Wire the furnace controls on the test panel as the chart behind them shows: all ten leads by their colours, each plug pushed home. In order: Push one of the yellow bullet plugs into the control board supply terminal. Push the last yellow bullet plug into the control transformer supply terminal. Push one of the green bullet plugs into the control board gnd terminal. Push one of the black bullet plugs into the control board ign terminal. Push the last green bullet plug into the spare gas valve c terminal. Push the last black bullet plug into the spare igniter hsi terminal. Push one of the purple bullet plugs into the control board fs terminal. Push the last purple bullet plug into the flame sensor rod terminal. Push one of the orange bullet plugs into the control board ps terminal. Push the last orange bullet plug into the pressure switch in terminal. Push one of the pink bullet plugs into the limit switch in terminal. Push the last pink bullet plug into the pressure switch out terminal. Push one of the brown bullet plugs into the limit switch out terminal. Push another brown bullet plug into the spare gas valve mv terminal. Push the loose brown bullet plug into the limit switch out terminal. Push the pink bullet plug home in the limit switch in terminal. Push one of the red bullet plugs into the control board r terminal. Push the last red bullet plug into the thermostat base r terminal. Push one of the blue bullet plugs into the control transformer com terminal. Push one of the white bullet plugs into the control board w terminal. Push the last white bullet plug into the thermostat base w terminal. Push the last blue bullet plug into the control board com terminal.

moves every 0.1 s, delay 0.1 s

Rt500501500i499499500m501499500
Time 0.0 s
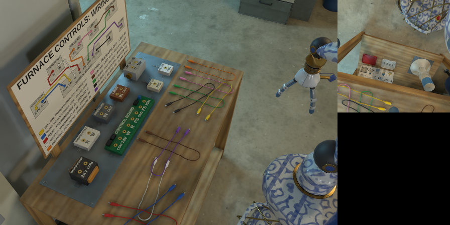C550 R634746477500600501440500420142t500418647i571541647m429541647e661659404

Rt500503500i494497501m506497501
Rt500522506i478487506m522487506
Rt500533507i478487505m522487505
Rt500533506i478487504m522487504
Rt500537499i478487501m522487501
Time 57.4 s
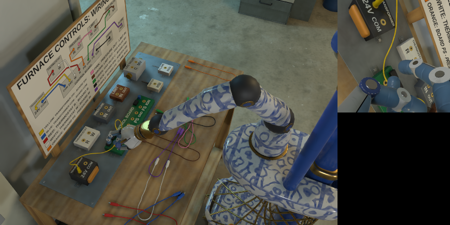C550 R449769433426566513492472596024t500529602i514508646m486508647e558677419

R524500519472533506500
R524501519472533507500
R524501520472533508500
R524501520472532508500
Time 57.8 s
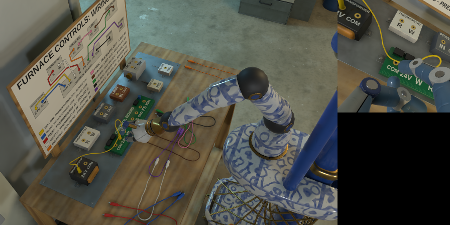C550 R459769441427566520540516590024t500529602i514508646m486508647e563672422

R524501519473532509500
R524501519473532510500
R524502519473532511500
R524502520473532512500
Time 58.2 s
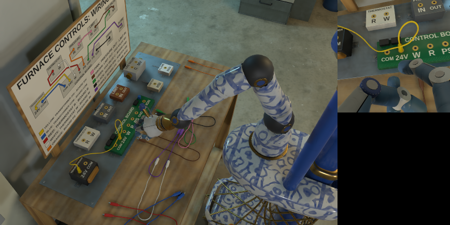C550 R470769450429565527569554548024t500528602i514508646m486508647e568668431

R523501518474531512500
R522501518476530512500
R523501518479526511500
R523502519483521509500
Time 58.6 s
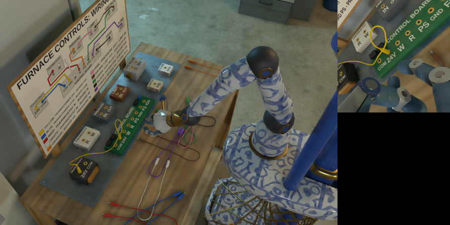C550 R480770458431564534566575492024t500529602i514508646m486508647e572665437

R521501517488514506500
R518501515494508503500
R511501509498503501500
hold
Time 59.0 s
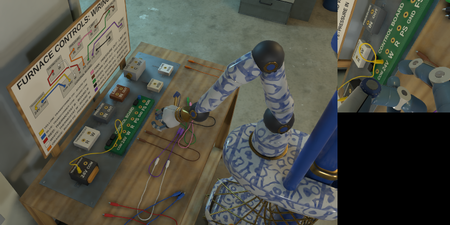C550 R488770465433564537556577470024t500528602i514508646m486508647e576663441

hold
hold
B500499500
B500493500
B500482500
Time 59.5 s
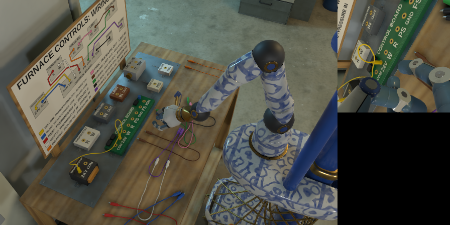C550 R489770465433564537556577470024t500529602i514508646m486508647e577663441

B499469500
B499459499
B499453499
B499450500
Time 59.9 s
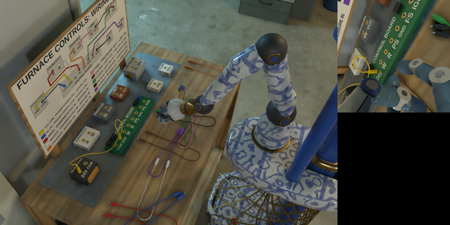C550 R494770476433564537556577470024t500529602i514508646m486508647e582663452

B498451500
B498457499
B499467499
B500478500
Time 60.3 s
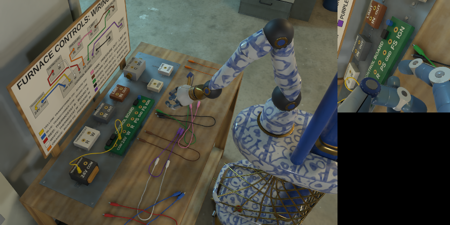C550 R503770495433564537556577469024t500528602i514508646m486508647e591663470

hold
hold
hold
hold
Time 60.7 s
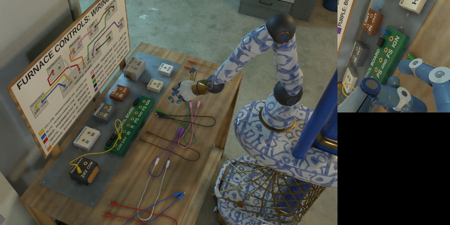C550 R505770499433564537556577469024t500529602i514508646m486508647e593663475

hold
hold
hold
hold
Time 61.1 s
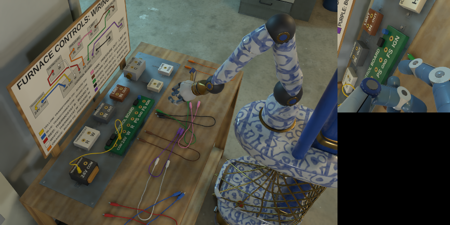C550 R505770500433564537556577469024t500528602i514508646m486508647e593663475

R500509500
R500519501
R500530502
R502538501
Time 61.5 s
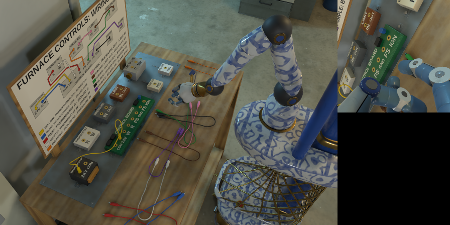C550 R505774500433564537556577469024t500529602i514508646m486508647e589664475

R502539501e463521512
R501535501e467521520
R501526501e475518520
R501518500e483513516
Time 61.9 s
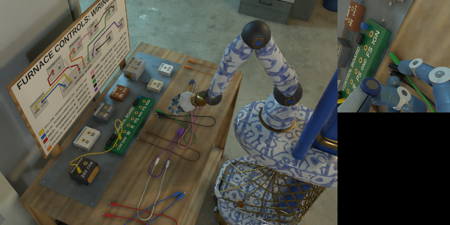C550 R505790500433564537556577469024t500529602i514508646m486508647e574673480

R501509501e491507510
R500503501
R500500500
hold
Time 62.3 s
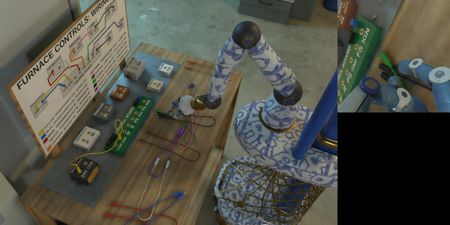C550 R505795500433564537556577469024t500529602i514508646m486508647e569676484

R499500500
R493500502e498502505
R485501504500501500500e495505510
R475503507500503500500
